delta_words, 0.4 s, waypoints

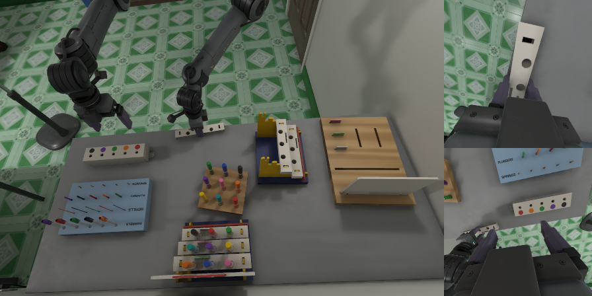R -407 585 411, 0 100 0, -100 0 -3, 94. L -173 820 526, 0 100 0, 14 0 -99, 36. Base. Camera 838, -9 88 47, 100 10 0

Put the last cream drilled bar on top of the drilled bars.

R right 0 L up 10 close 36 B500500500
